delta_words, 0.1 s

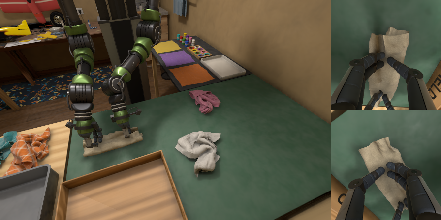R -334 566 383, 0 100 0, 2 0 100, 4, tips 0 -11 145, 12 10 147, -12 10 147. L -201 567 428, -1 100 -1, 32 0 -95, 4, tips 0 11 145, 12 -10 147, -12 -10 146. Base. Camera 600, -3 70 72, 100 4 0

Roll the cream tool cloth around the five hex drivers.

R left 2 down 2 away 7 tipaway 0 open 3t500500500i500505502m500500500 L left 2 down 1 away 7 tipaway 0 open 1t500500500i500499499m500499501 B500500500
